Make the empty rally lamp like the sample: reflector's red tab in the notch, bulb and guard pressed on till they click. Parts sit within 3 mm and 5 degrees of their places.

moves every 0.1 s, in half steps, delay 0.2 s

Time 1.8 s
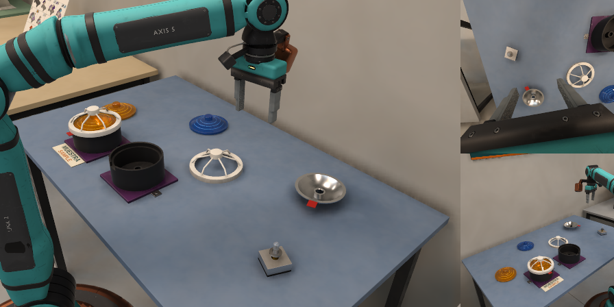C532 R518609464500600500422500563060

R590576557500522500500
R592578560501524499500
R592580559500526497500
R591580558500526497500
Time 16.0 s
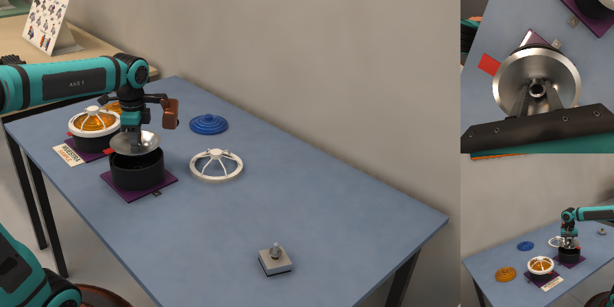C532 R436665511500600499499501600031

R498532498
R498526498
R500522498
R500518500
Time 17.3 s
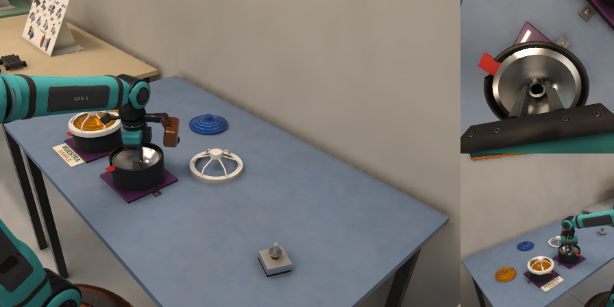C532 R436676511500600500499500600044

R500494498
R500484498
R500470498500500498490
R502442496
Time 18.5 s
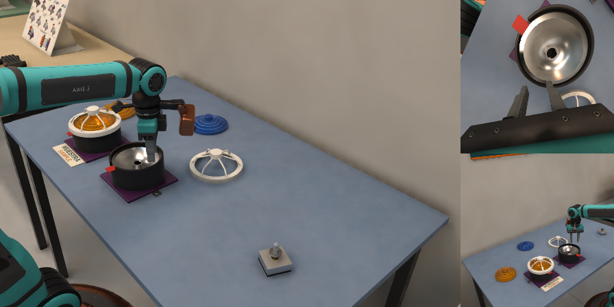C532 R453660496500600501491499600036

R610502400498480498500
R611502401498480498500
R610502399498478498500
R612502400498478498500
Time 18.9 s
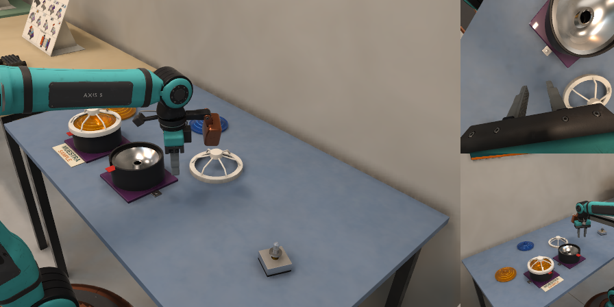C532 R471660481499600501480499598036

R612502399499478498500
R612502399499480498500
R611502400498480499500
R611502400498480499500
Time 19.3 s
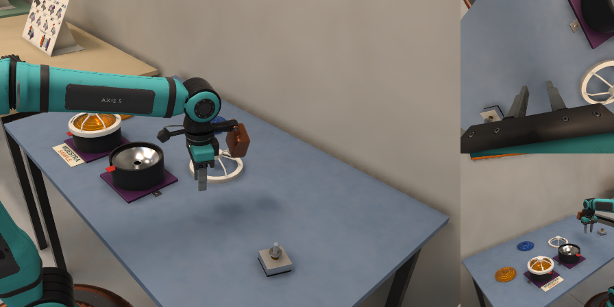C532 R489661465500600501469499595036

R611504399498480499500
R610504399498480499500
R609506401498480499500
R608508404499482497500
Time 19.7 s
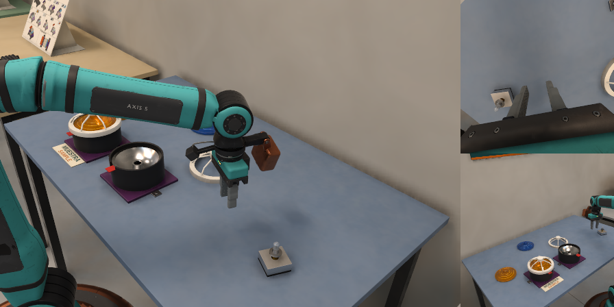C532 R506661449499600501458499591036

R603512408499484497500
R590516418
R574520431498492499500
R553522452
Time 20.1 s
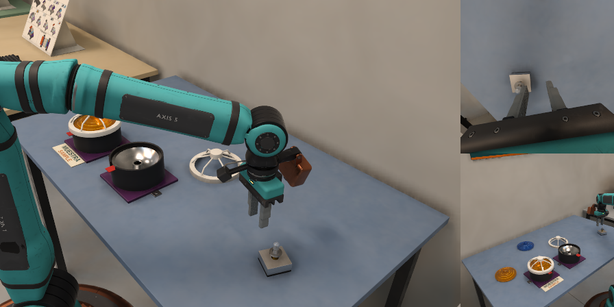C532 R523663435500600501450499587036

R532522470
R516514484
R505506491498500499500
hold
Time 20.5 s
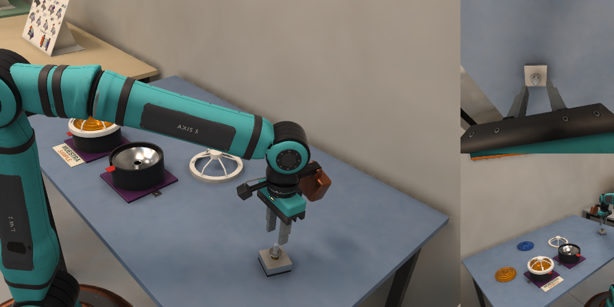C532 R530667429500600501449499586036

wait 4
R497498501
R496496502
hold
hold
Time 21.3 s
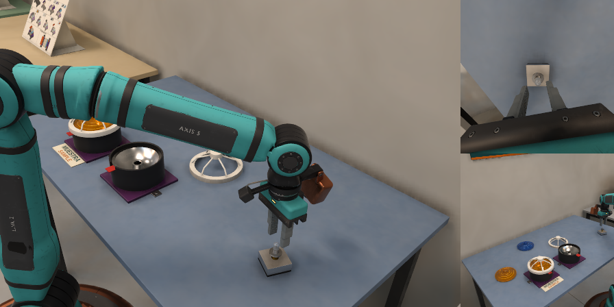C532 R531667428500600500449500586036

hold
hold
R497510501
R496522500
R496536500
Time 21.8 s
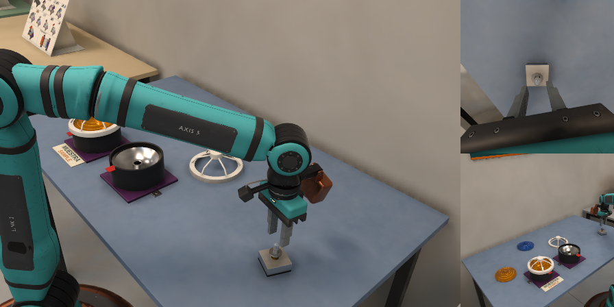C532 R531667428500600500449500586036

R497544498
R498542499
R498534499
R497520501
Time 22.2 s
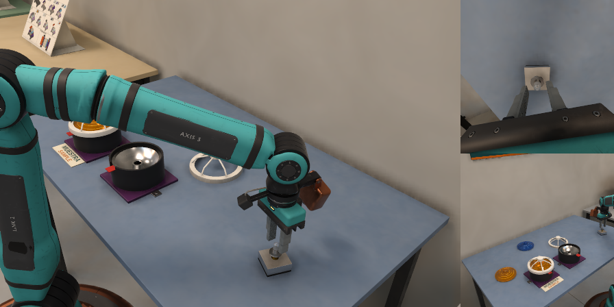C532 R530674428500600500449500586036

hold
hold
R498498499500500500474
hold
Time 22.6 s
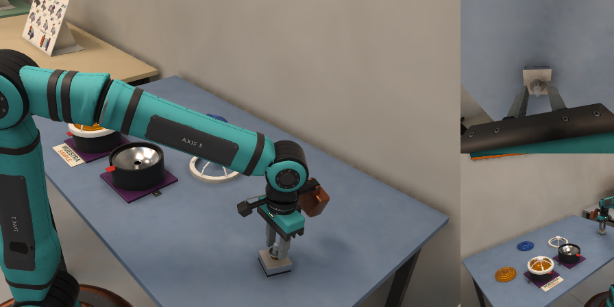C532 R530677428500600500449500586036

hold
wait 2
R497496501499500497494
hold
hold
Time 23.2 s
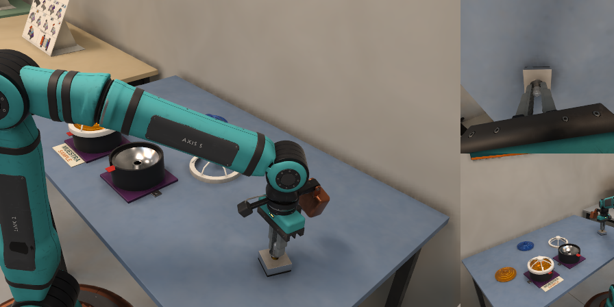C532 R530677428500600500449500586015

R498498499500500500500
R498498499
hold
R497490501
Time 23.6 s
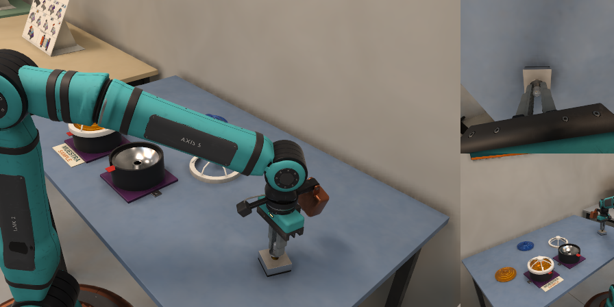C532 R530677428500600500449500586015

R497480501
R497466501
R498456499
R493440503
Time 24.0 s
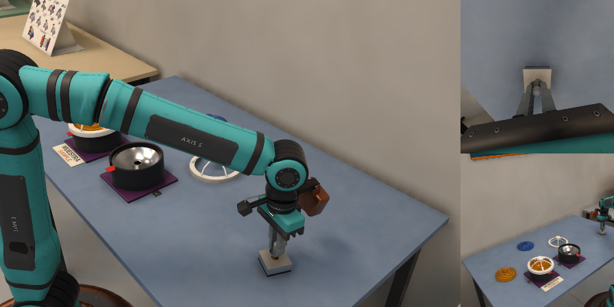C532 R530675428500600500449500586015

R485420510
R467408524
R443406545
R422416565
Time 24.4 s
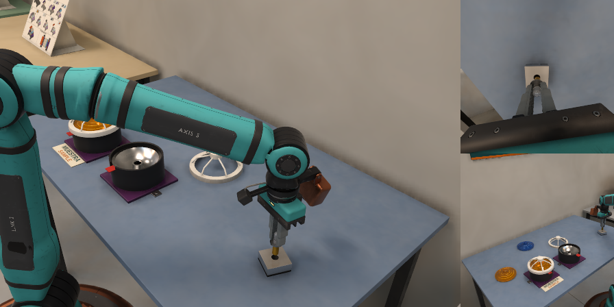C532 R529666429500600500449500586015

R406430579
R397448587
R392460592
R389470592
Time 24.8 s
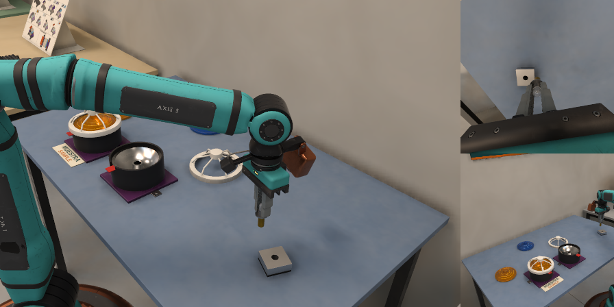C532 R517653440501600499449501586015

R388476594
R388480594
R388480594
R388480594
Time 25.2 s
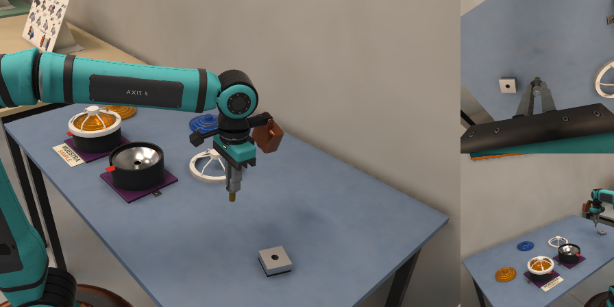C532 R500648455501600499449501586015

R387480596
R387482596
R387480596
R388482594
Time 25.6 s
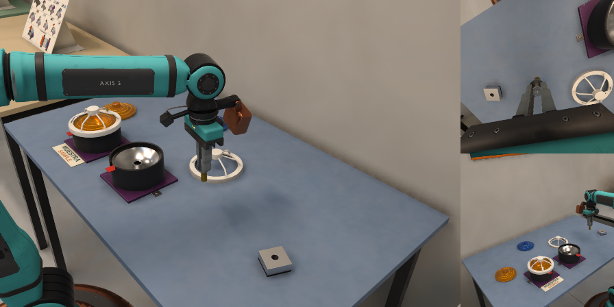C532 R482645470501600499449501586015

R388480594
R388482594
R388486594503500502500
R388496594
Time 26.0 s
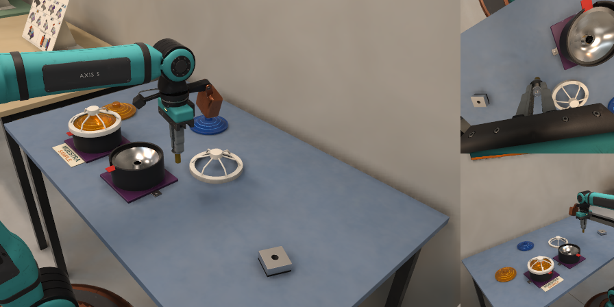C532 R465642485501600499449501586015

R390510595
R395532589
R407556577
R427576559
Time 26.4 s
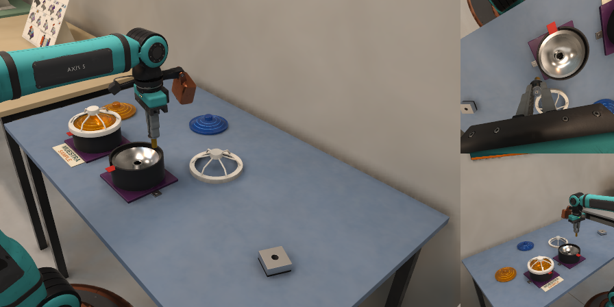C532 R447642501501600500449501586015

R450582540
R469576524
R484560511
R492538505
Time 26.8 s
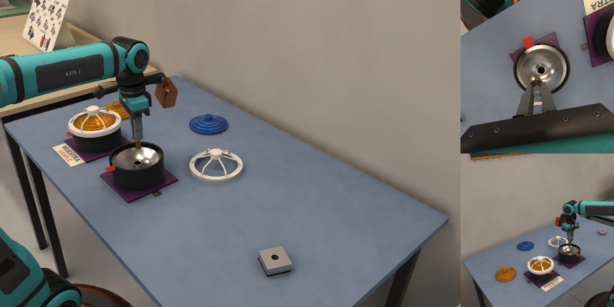C532 R436653510500600500449500586015

R497520501
hold
hold
hold
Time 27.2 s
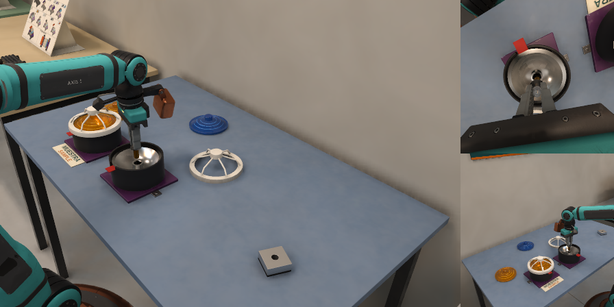C532 R435660511500600500449500586015

hold
hold
hold
R501500498
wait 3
R498512496
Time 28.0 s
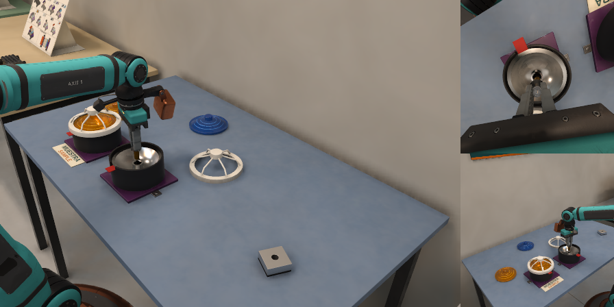C532 R435660511500600500449500586015

R498526496
R497538498
R497542498
R498538499
R499532497500500500500
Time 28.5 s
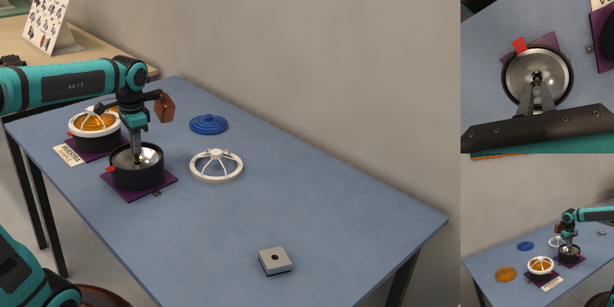C532 R435665511500600500449500586015

R499524497
R498518499
R498510499
hold
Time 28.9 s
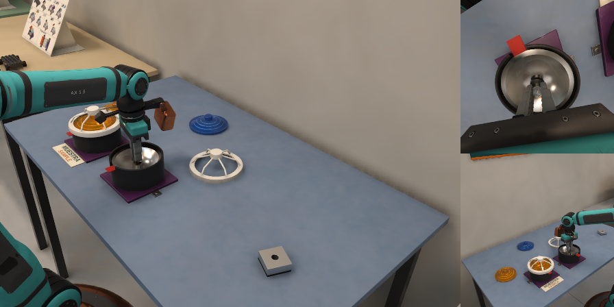C532 R435670511500600500449500586015

hold
hold
R499504497
R498508499
R498512499
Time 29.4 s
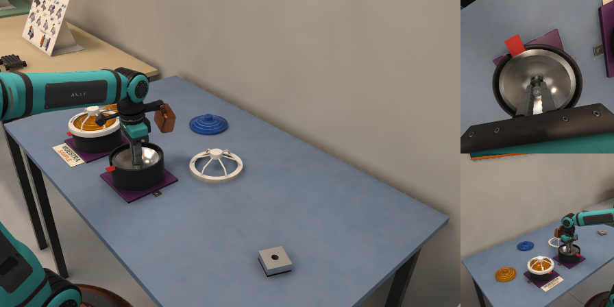C532 R435671511500600500449500586015

R498516499
R499520497
R499522497
R499520497
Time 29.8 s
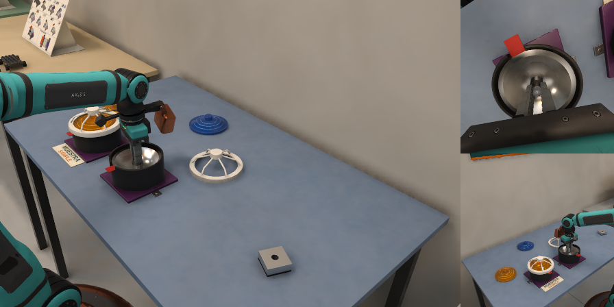C532 R435672511500600500449500586015

R499520497
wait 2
R499512497
R499504497
R499498497
R499494497
R499492497
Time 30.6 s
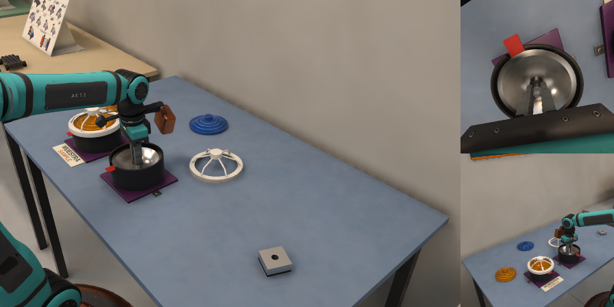C532 R435672511500600500449500586015

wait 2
R499494497500500500521
hold
R498486499
R497472501499500502514
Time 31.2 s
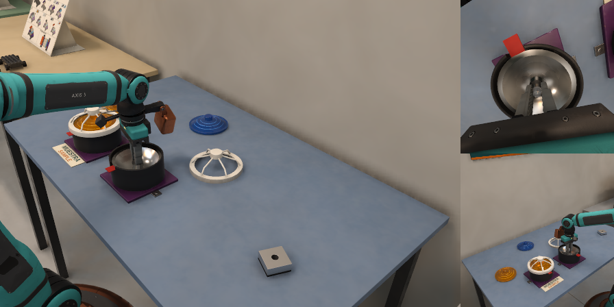C532 R435672511500600500449500586036

R498442503
R495414509
R486400536500496500500
R474402568500490500500
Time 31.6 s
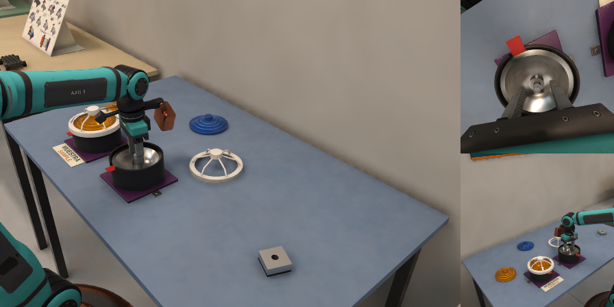C532 R435666511499600500449500586050

R461424600498482499500
R453446621500478500500
R448470631500476500500
R445486637502474501500
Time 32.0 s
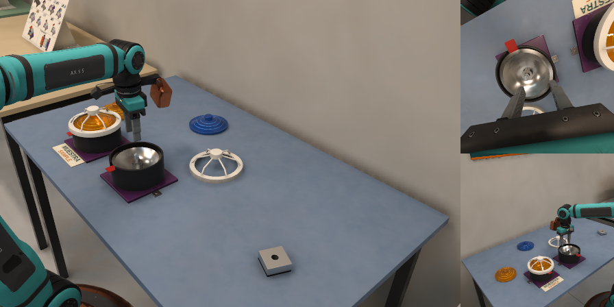C532 R431652522500600499444500583050

R444498638502474501500
R443504639502472501500
R443506641502474501500
R443508642501474501500
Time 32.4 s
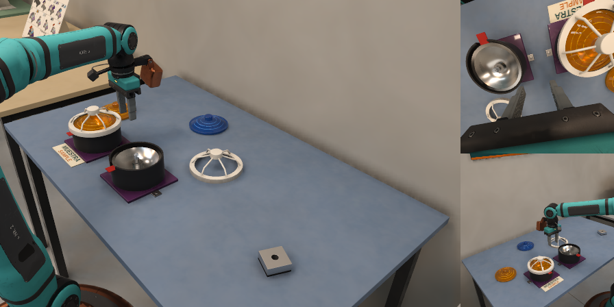C532 R422650544500600499432501574050

R443508639501474501500
R444508640501472501500
R445508639500472500500
R444510640500472500500
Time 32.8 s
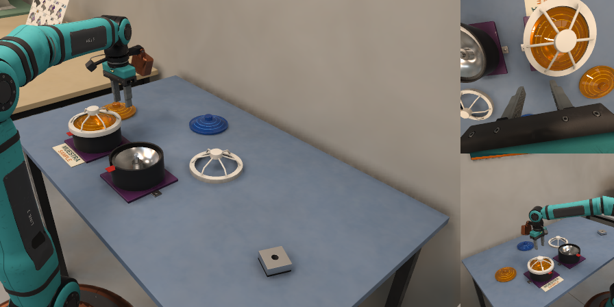C532 R414651567500600499422501563050

R444512639501474502500
R446516639501474502500
R447524636501474502500
R447538631501474502500
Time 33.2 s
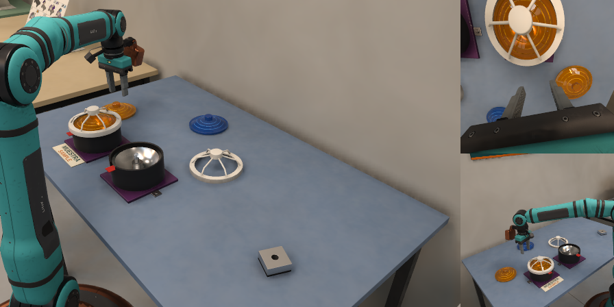C532 R405652590500600499414501550050

R453558619501476502500
R459576601503480501500
R471584574503486501500
R482584548
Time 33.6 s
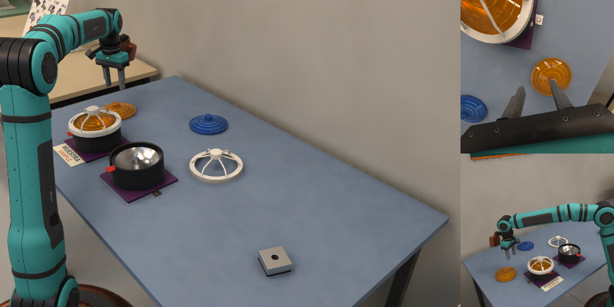C532 R397659611500600499407501538050

R489568523
R495550510500498500500
R499528503
hold
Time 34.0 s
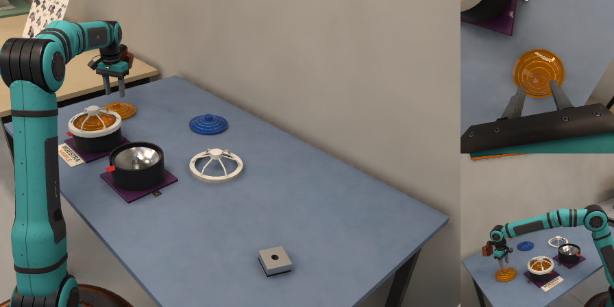C532 R393672619500600499406500533050

hold
hold
hold
hold
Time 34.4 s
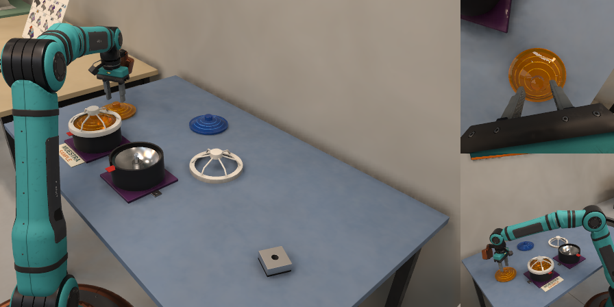C532 R393675619500600499406500533050

hold
R501496496
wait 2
R501508497502500499500
R499520498
R499528496
R499526496503500501500
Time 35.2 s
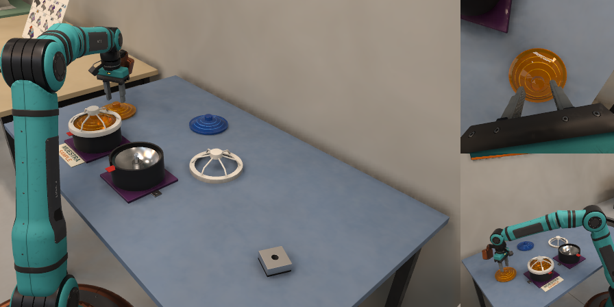C532 R393677619500600499406500533050

R501518496
R501508497
hold
R499498498500500500460
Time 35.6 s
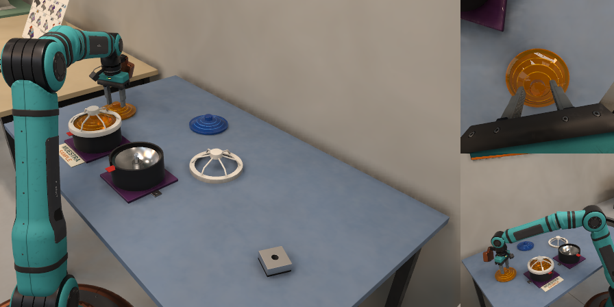C532 R393680619500600500406500533050

R499498498500500500460
R499496498500500500460
hold
hold
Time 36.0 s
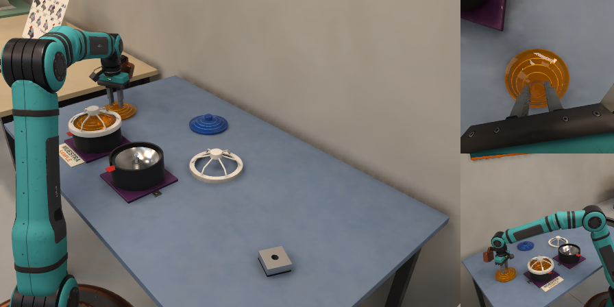C532 R393681619500600500406500533029

hold
R501486497
R501470497
R501446496
R502424493
R504398486
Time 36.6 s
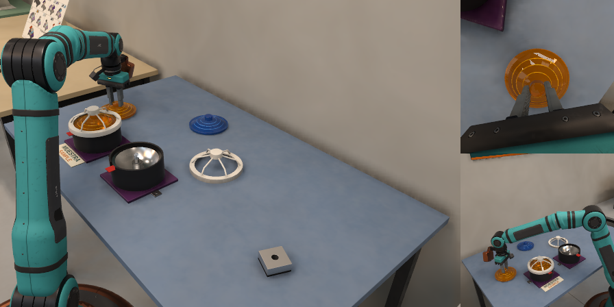C532 R393678619500600500406500533029

R509376476
R515368457
R523370437
R532386415
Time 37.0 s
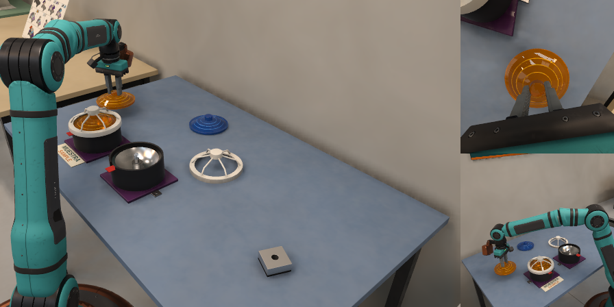C532 R394662617500600500406500533029

R538404396
R545428381
R548448371
R550468364
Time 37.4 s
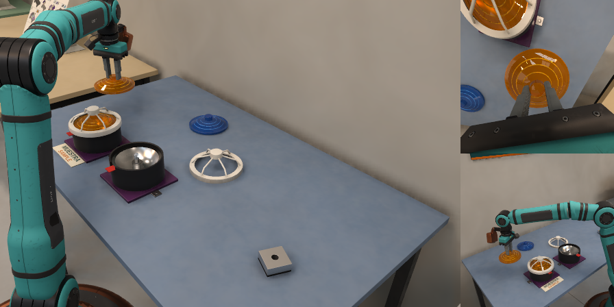C532 R399645604499600501406499533029

R552478362
R553486361499500498500
R553488359
R553490359
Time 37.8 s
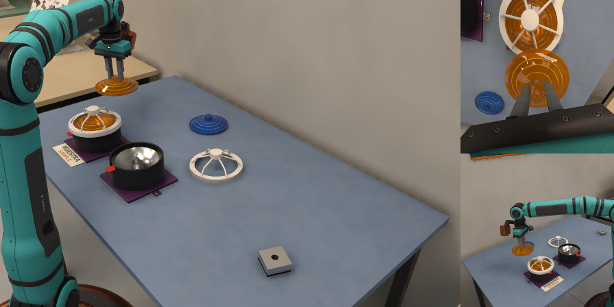C532 R407640582499600501406499533029

R553490359
R553490359
R553490359
R553490359
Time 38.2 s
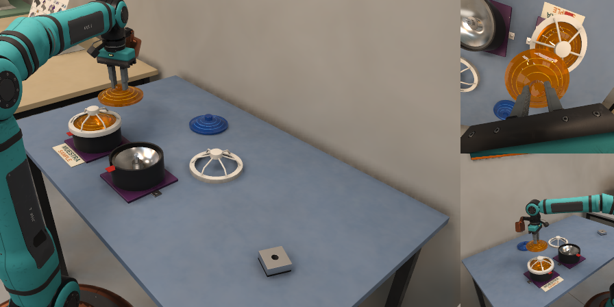C532 R416639560500600501406500533029

R553492361
R553500361
R551510362
R550526368
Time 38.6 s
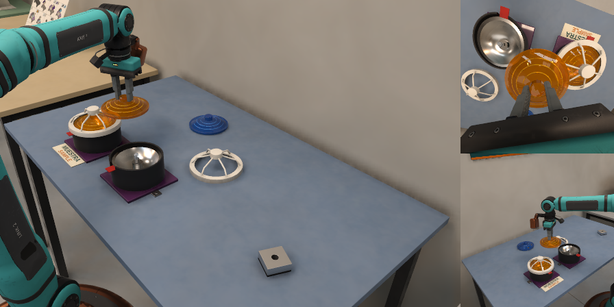C532 R424638538500600501406499533029

R543542381
R534558408
R524566435
R515558463
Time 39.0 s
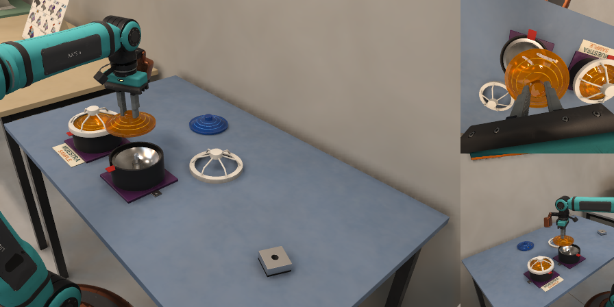C532 R432643517500600501406499533029

R506546481
R501526491
hold
R499502498
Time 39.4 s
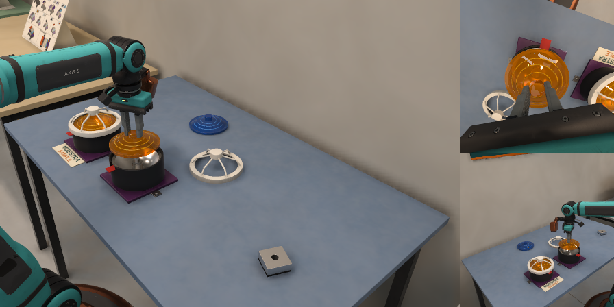C532 R435652511500600500406500533029

hold
hold
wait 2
R497498499
hold
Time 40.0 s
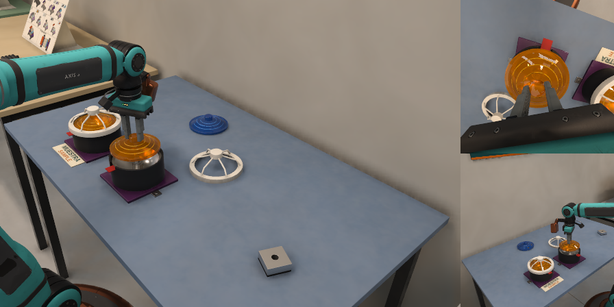C532 R435653511500600500406500533029

hold
R498510501
R500522500
R500530500
R499530498
R499528498
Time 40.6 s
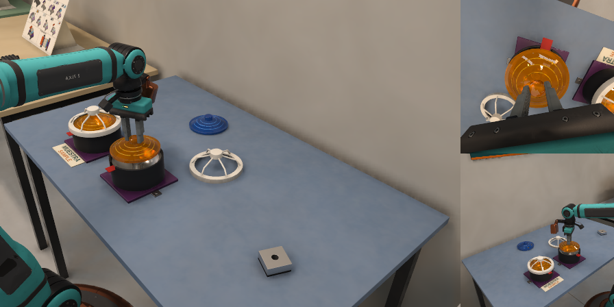C532 R435656511500600500406500533029

R499524498
R499520498
R497516499
hold
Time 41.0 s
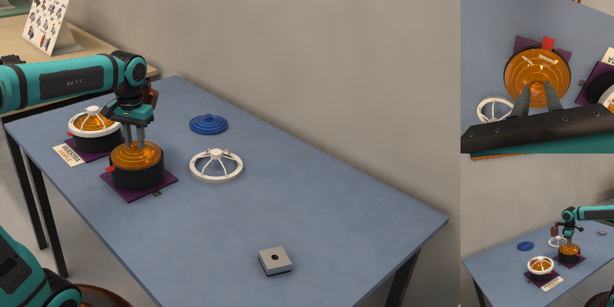C532 R435661511500600500406500533029

hold
R499500498
hold
hold
R500498500499500498521
